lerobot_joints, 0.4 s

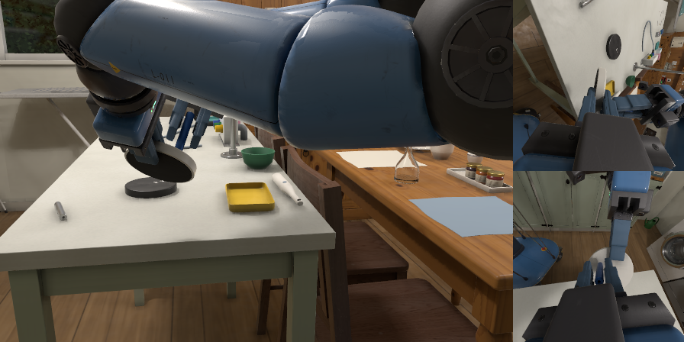R joints 7 46 38 52 -104 -132, 630 -107 156, -20 80 -57, 82 46 35, 23. L joints -13 25 76 39 -69 21, 650 -51 143, 34 -68 -65, 6 -67 74, 15. Torso joints 765. Camera 287 417 266, 39 -88 -26, -91 -41 0
{"right_j1.pos": 6.6, "right_j2.pos": 45.8, "right_j3.pos": 38.4, "right_j4.pos": 52.4, "right_j5.pos": -103.5, "right_j6.pos": -132.4, "right_grip.pos": 25, "left_j1.pos": -13.0, "left_j2.pos": 25.1, "left_j3.pos": 75.7, "left_j4.pos": 39.0, "left_j5.pos": -69.2, "left_j6.pos": 21.4, "left_grip.pos": 16, "t1.pos": 764.8}

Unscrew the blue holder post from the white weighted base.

{"right_j1.pos": 7.8, "right_j2.pos": 34.3, "right_j3.pos": 58.7, "right_j4.pos": 57.0, "right_j5.pos": -97.6, "right_j6.pos": -76.8, "right_grip.pos": 25, "left_j1.pos": -12.8, "left_j2.pos": 24.7, "left_j3.pos": 76.3, "left_j4.pos": 39.7, "left_j5.pos": -69.2, "left_j6.pos": 21.3, "left_grip.pos": 0, "t1.pos": 765.1}
